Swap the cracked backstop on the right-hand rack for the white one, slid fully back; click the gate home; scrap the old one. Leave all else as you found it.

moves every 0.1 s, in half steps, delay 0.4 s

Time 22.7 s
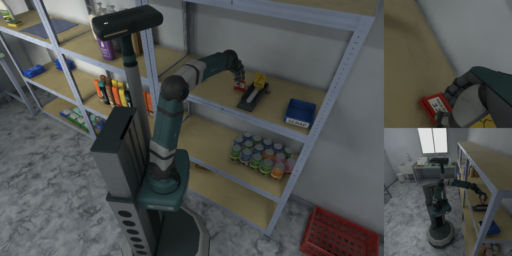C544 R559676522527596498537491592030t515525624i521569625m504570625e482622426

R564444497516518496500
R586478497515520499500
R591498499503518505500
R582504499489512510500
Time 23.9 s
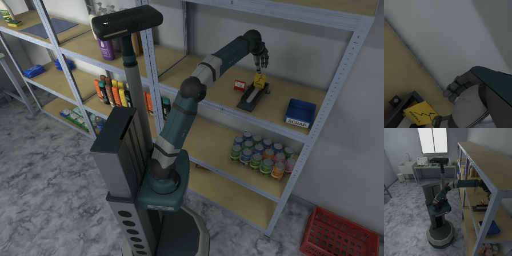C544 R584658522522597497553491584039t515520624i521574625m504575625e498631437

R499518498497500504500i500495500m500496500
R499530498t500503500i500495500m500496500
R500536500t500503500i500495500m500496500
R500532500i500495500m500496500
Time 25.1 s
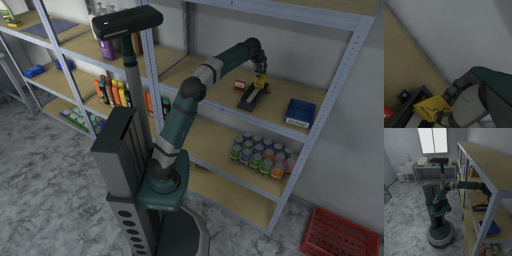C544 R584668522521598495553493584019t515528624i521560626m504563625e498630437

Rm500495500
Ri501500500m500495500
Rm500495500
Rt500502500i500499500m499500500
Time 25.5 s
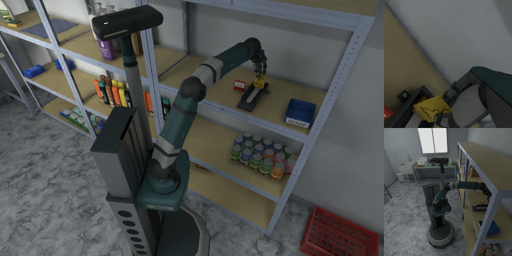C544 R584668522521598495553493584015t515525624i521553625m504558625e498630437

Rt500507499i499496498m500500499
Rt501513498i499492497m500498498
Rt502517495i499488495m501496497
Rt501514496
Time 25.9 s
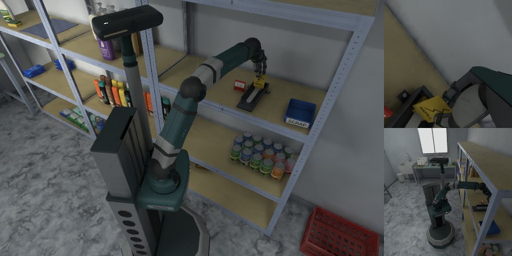C544 R584668522521598495553493584013t515525624i522553626m504553625e498630437

R499498498498500501500t501511497i499488496m500495499
R500494500494500505500
R498494496493500508500t501512496m500495499
R491496487496500504500t501514496i498487495m500494499
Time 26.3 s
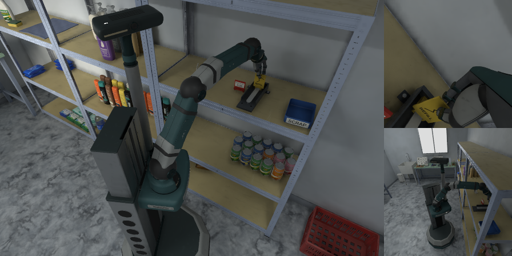C544 R584668522521598495553493584000t516536622i521549624m505552623e498630437

R480496470t501515495m500495498
R469496451499500498500
R459496436
R448494423496500497500
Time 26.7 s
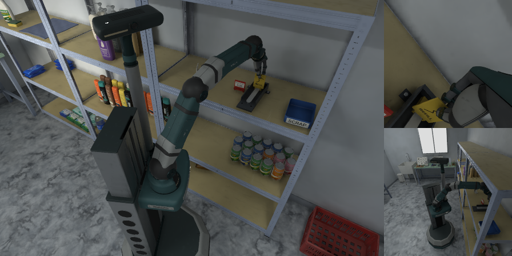C544 R584667521517598491553498585000t516535623i523548625m504550624e499631438

R445494418
R445496418496500497500t501517494i493489495
R448496419496500497500
R448496419496500497500
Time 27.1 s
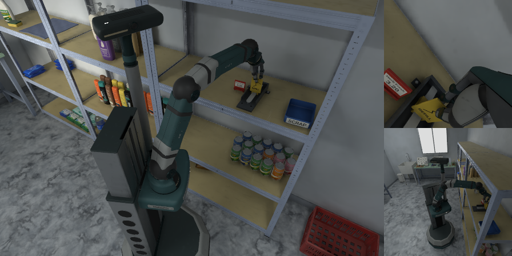C544 R576667508519598491553498585000t516534624i526546624m504549624e488623426

R453492429496500497500
R462482443496500497500
R481466462499502498500
R508448485504506496500t503517495i494489495m501494498
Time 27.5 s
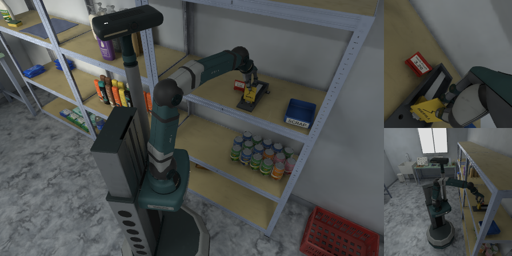C544 R565667491522597489553497584000t516533624i526546624m504549624e474618412

R535442503513510491500
R556460510521516487500t504518494m501494497
R574482514521518489500
R593498520513516498500i497490495
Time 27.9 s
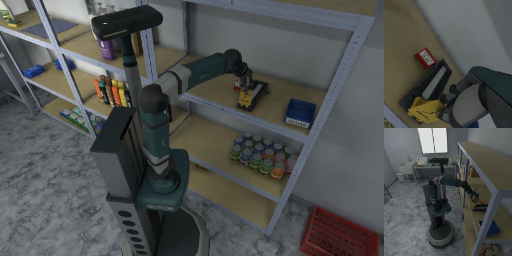C544 R561660483524596490555495584000t515533624i525545624m504550625e467617406

R597514523502514508500
R584540520495508512500
R558558513494504510500
R529560504496502504500
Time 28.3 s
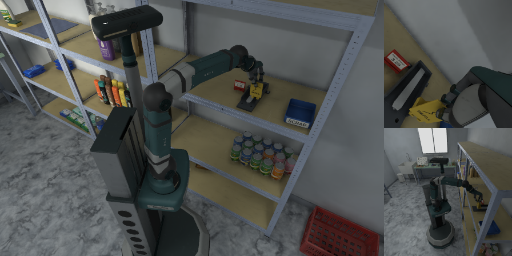C544 R575655486529596499563482575000t515534624i522546624m504549625e474618411

R509550500498500501500
R499534498
R499520498
R500508500
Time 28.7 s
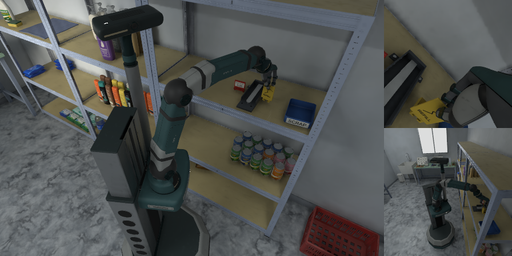C544 R588665489521597494568490573000t516534624i522547625m504549625e487621420

hold
hold
Rt504515495i497489495m500496498
R500500500t502506498i499496498m500498499
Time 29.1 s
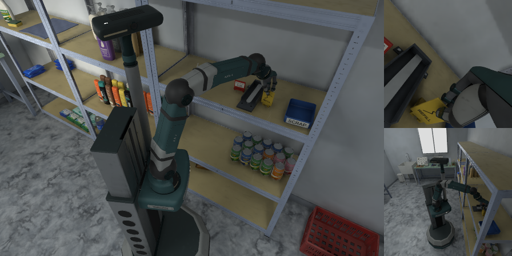C544 R588670489522597494568490573000t516534624i522547625m504549625e487621419

R500498500t500499500i501501500m500501500
R500494500t500497500i503502500m500503500
R500486500t500495500i501504500m500505500
R498476501t500486500i501520500m500515500
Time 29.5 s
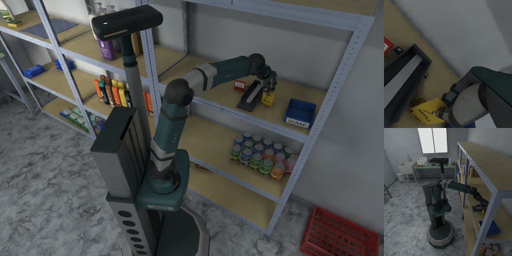C544 R588670489522597494567490573000t516534624i519548625m504549625e487621420

R493458504502500499500t499476500i500525500m500524500
R481444512504500500500t499483500i499523500
R454452530513502503500t499493500i499515500m500516500
R429470547520502504500
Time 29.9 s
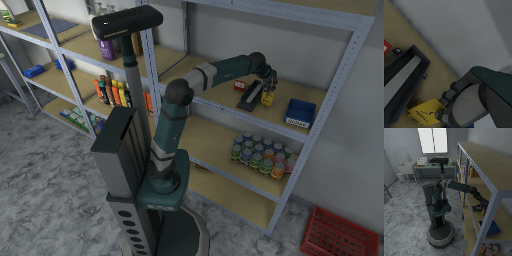C544 R588667489522597494567490573011t516528624i522554625m504555625e487621420

R417486557522502504500
R413494559525502505500i499501500
R412498562524500508500
R410498561522500509500
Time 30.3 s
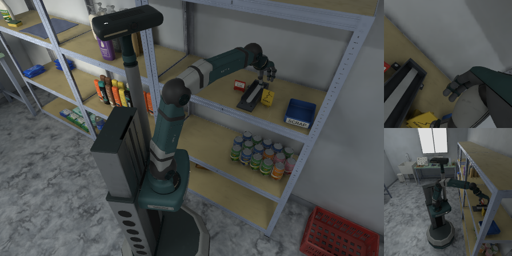C544 R580658495521598502568484571050t515513624i522578625m504578625e482620418

R411498563523498511500
R412500562522498513500
R411500563521498516500
R411500563521498519500
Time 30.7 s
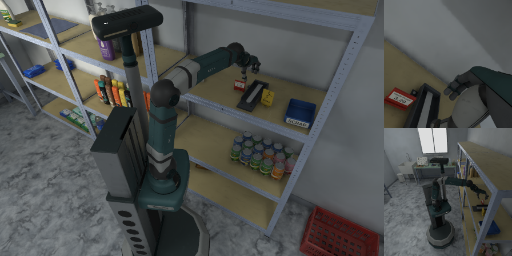C544 R561657508516597518570476568050t515514624i521579625m504579625e474618413

R411502563517498521500
R413502564515498521500
R413502564513498522500
R412504564513498525500
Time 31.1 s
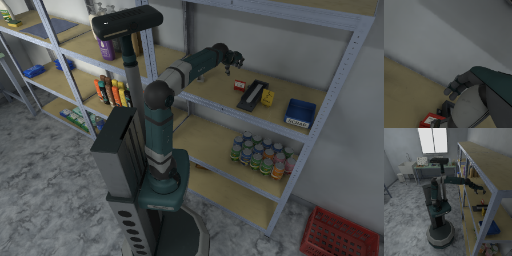C544 R543657521505594533572473564050t515514624i521579625m504579625e470618411

R412504564511500526500
R413504564509500527500
R420502556507500523500
R434504547507500519500
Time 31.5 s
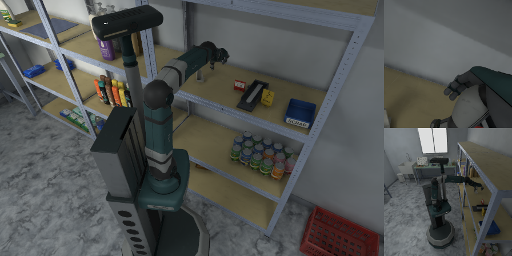C544 R527657533492591542575478563050t515514624i521579625m504579625e470618412

R453510530504500513500
R473514518
R487510506
hold
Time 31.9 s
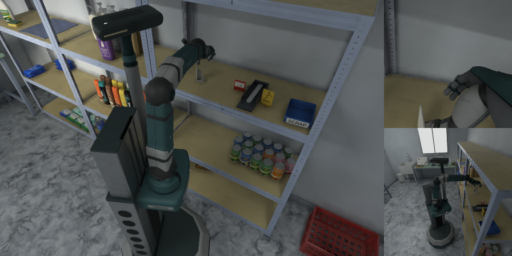C544 R509658546476585547578488561050t515514624i521579625m504579625e470619418

R497500499500500500500
hold
hold
R500500500
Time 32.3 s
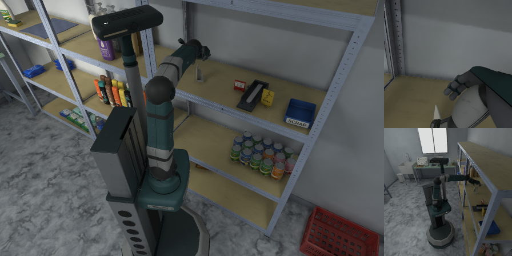C544 R505660549473584548578490561050t515514624i521579625m504579625e470619420

R500506500
R500516500
R500528500
R500536500
R500538500
R500534500
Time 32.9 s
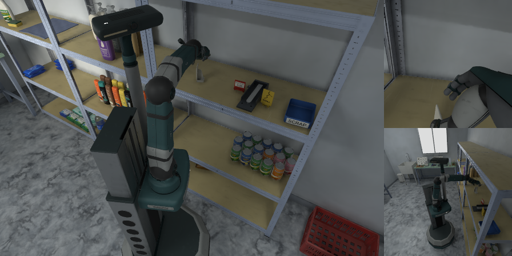C544 R505661549473584548578490562050t515514624i521579625m504579625e470619420

R500524500
hold
hold
hold
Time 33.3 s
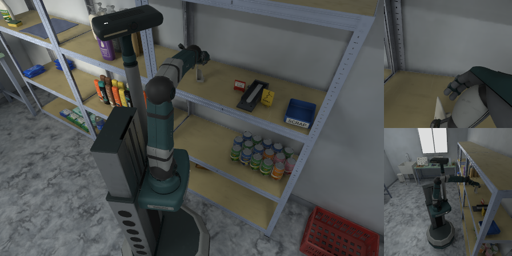C544 R505667549473584548578490562050t515514624i521579625m504579625e471619420

R500500500496496496500t500512500i500488500m500489500
R501500502488488490500
R500500504483482484500t500512500i500488500m500489500
R500498504480480483500t500509500i500495500m500496500
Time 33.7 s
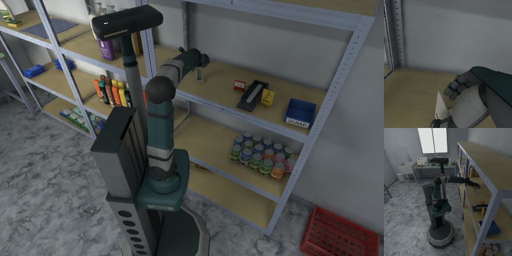C544 R505670549473584548578490562050t515514624i521579625m504579625e471619421

R497498504482478482500t500502500i500496500m500496500
R497496504483476479500t500502500m500496500
R496496502483474479500m500499500
R496498502486474480500t501509498i500494498m500498499
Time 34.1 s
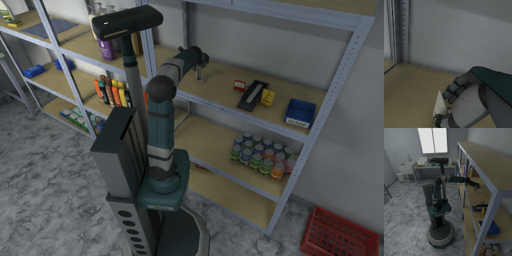C544 R505671549476590537571490569027t515526624i521567625m504568625e472620424

R496498502487476479500t500502500i500499500m500499500
R498500501487474479500t501507499i500495499m500497500
R499498503489474479500t500499501i500501501m500501501
R496498502492474479500t501507498i500496499m500498499
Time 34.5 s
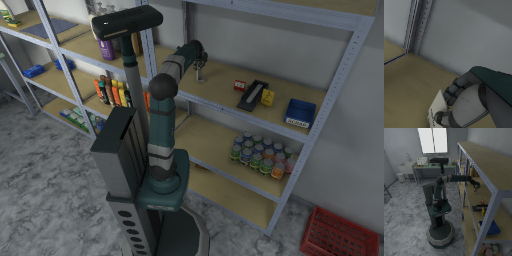C544 R505670549484596522556491582021t515528624i521564625m504565625e473621428

R496498502492474479500t501511497i500494498m500496499
R496500500494474479500t500508498i500496499m500497499
R496500502496472478500t500501500i500499500m500499500
R496498500496472478500t500496502
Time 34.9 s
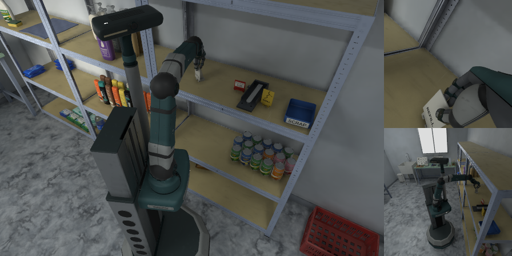C544 R505670549496599512538490592014t516533624i521561625m504563625e473621430

R496500500496474478500t500495502i500501501
R496500500497474477500t499495501i500503501m500502501
R497500499499478480500t499493501i500505501m500503501
R497500499501482484500
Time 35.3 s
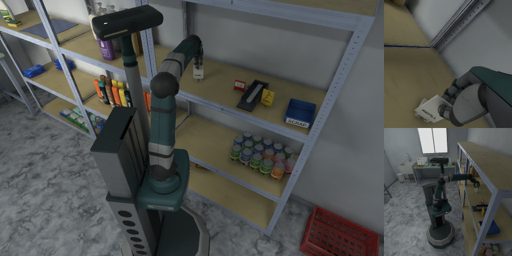C544 R505670549511599508517490598004t516540622i521558624m504561624e473622431

R499500498500490491500
hold
Ri500501500
R500500500t500505500i500496500m500495500
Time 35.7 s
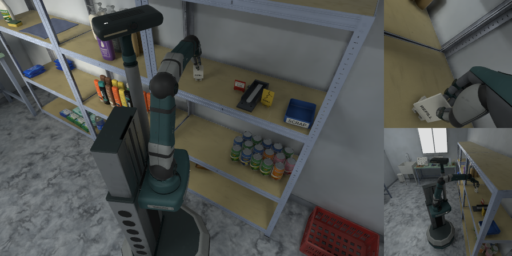C544 R505670549525596510499490600014t515533624i521561625m504563625e472621430

R499502503
R500504504
Rt500504500i500495500m500495500
Rt500504500i500495500m500495500
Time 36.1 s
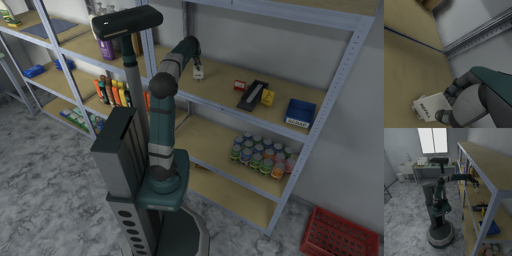C544 R505670549527596510495491599017t515531624i521563625m504564625e472621429

R500500500t500504500i500495500m500495500
Rt500504500i500495500m500495500
Rt500501500i500499500m500499500
Rt501508497i500495498m500499499
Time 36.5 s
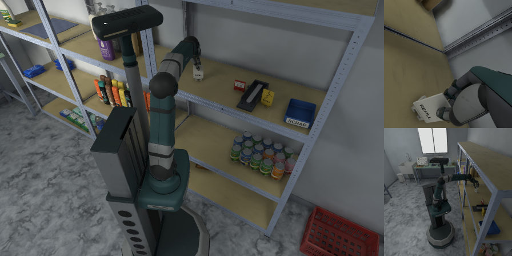C544 R505671550527596510496491599006t515536624i521558625m504557625e472621430

Rt502515494i499491496m500497498
Rt502518493i499489495m500495497
hold
Ri499488495m501493497
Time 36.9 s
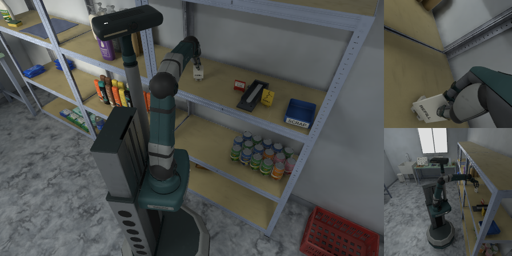C544 R505671550527596510496490599001t515538625i521554626m504554625e472621430

R500496500m501494497
R499484498
R501468497
R508448489502502499500
R519440475502506499500
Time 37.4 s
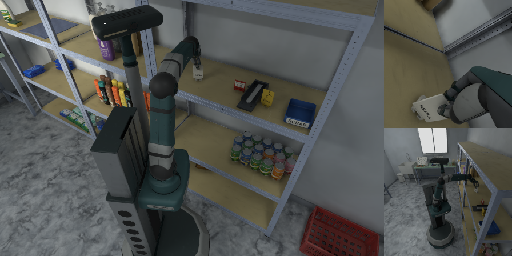C544 R505671550527596510496491599000t515540624i520554625m504554625e472621430

R539448449504512500500
R554466430506516499500
R564482419508520498500
R567492415506520499500
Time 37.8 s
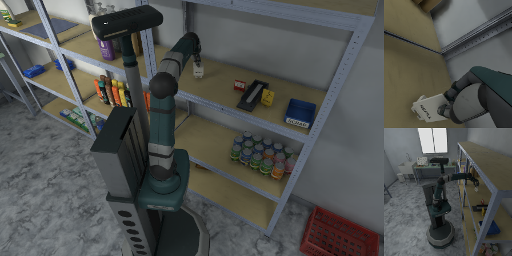C544 R506663548527596511496490599000t515540624i520553625m504553625e472621428

R569498414504522498500
R571498415504522498500
R571498413502522499500
R571498413499522498500
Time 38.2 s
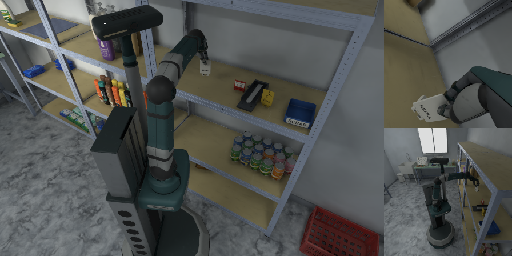C544 R517656534529595512509485598000t515540624i520553625m504553625e470618415

R573500414497522499500
R573502414496524500500
R573502414494524501500
R573502414492522502500
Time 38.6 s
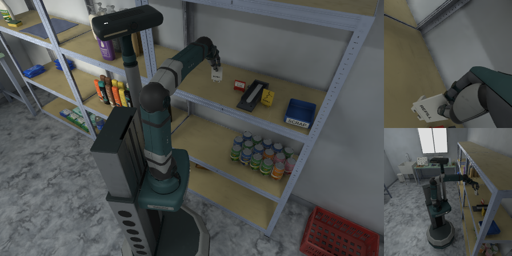C544 R531656516531595510524482595000t515540624i520553625m504553625e466617405

R573504414492522502500
R569512419492522502500
R553530436494516501500
R537544457496510500500
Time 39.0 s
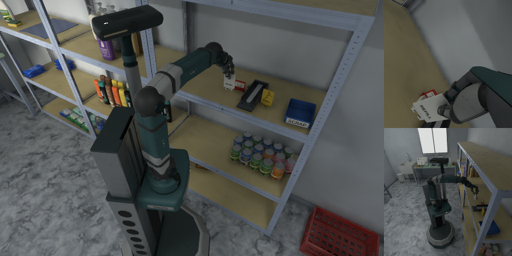C544 R545656499531595503539485591000t515540624i520553625m504553625e463618402

R520544477498506501500
R510532488
R504516496
hold
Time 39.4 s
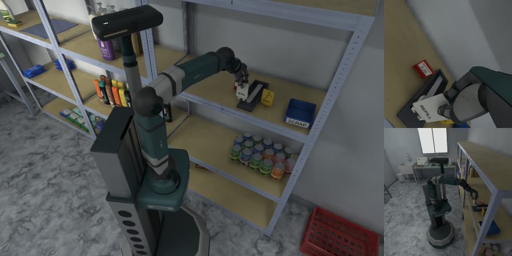C544 R556661484529595495551489585000t515540624i520553625m504553625e462618403

hold
R501504502
R503508505498500501500
R508508512
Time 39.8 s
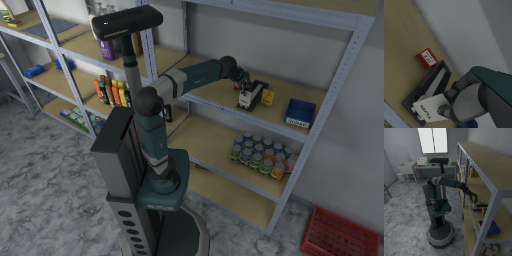C544 R558667482529595494553490584000t515540624i520553625m504553625e463618403

R510504515500500500500
R510502515501498497500
R509502513503494492500
R513504516503494487500
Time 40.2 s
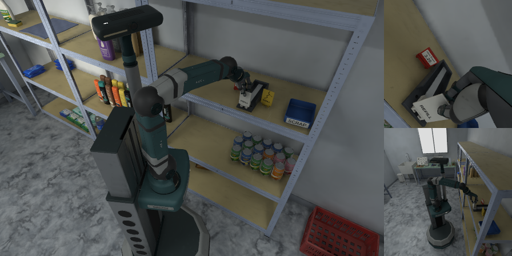C544 R559668483529596493553490585000t515540624i520553625m504553625e464617404

R513504516502494490500
R508502512502496495500
hold
hold
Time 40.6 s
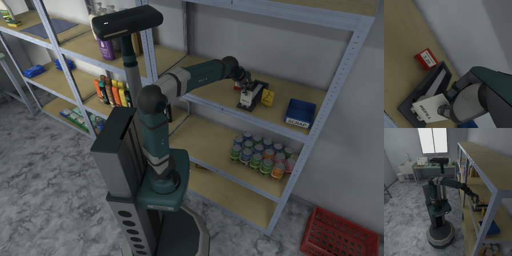C544 R561668486532595495550488586000t515540624i520553625m504553625e466617405

hold
R509502513
R518502527501500502500
R532502546502500504500
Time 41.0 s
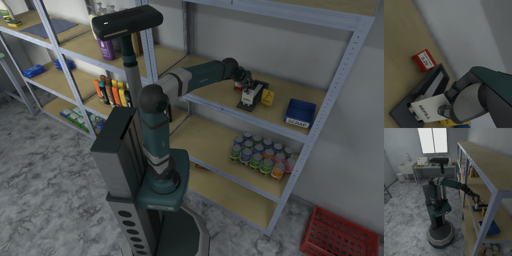C544 R563668488536593496548485587000t515540624i520553625m504554625e466617406

R543502563
R550502578502498504500
R554502585504500503500
R554502585504500503500
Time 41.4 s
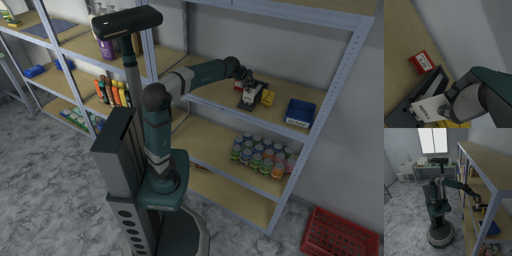C544 R566668494534594497548485587000t515540624i520553625m504554625e471618410

R548502579504500503500
R538502562
R528502546
R520502530502500499500
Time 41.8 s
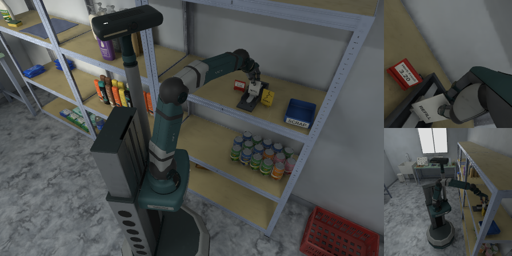C544 R577668511532595498548486587000t515540624i520553625m504554625e485622424

R513502522
R506502513500500500500
hold
hold
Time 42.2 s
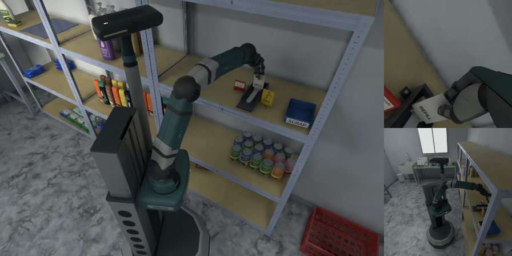C544 R584668521530595500548485587000t515540624i520553625m504554625e494627433

R502502504t501513495i500492497m500496498
R502500504t500505498i500497499m500499499
R501498502t500499500i500501500m500501500
R501496502t500497500i500504500m500504500
R501488502t500496500i500506500m500506500
R498478501t500484499i500518500m500516500
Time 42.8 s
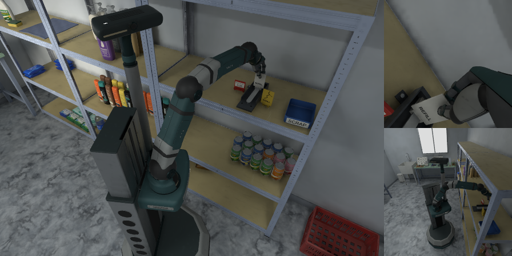C544 R584668522530595500548485587000t515539624i520553625m504553625e495628434

R493458499502500499500t501478499i500519500m500517500
R480444496504498498500t501483500m500515501
R446452496505496497500t501493500i501507500
R415472496505492497500t500501500
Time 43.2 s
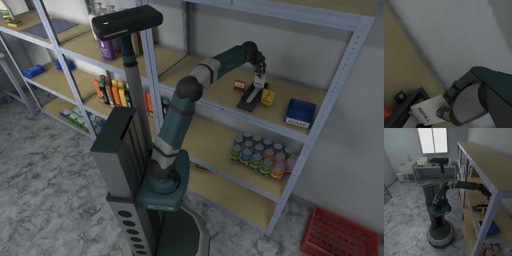C544 R584667523530595500548485587006t514535624i520556625m504556624e495628434

R402494496496486502500t500502500
R406516500487484506500
R434542502487486506500
R462558501491492504500
